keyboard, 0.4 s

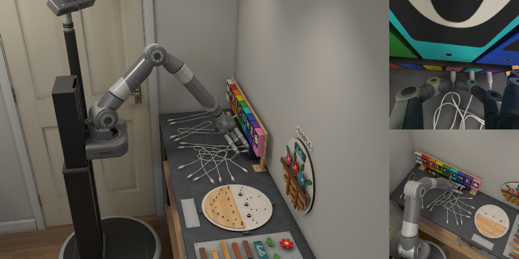R 233 1247 2004, 56 83 0, 16 -10 -98, 4, tips 0 -17 159, 30 123 159, 0 10 161, -30 126 155. Base. Camera 2144, 0 50 86, 100 1 0

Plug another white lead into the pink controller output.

> a2 f1 thumb 0 -22 14 index 0 -2 2 middle 0 31 23
